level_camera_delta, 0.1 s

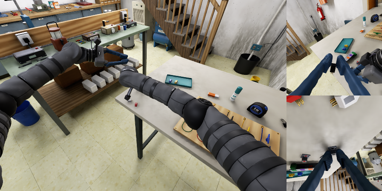R -14 531 628, 21 76 61, -94 -1 33, 10. L -99 338 642, 90 29 34, 17 48 -86, 10. Camera 551, 0 69 72, 100 0 0

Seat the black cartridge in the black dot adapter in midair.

R500494500500500500490 L500500500500500500490
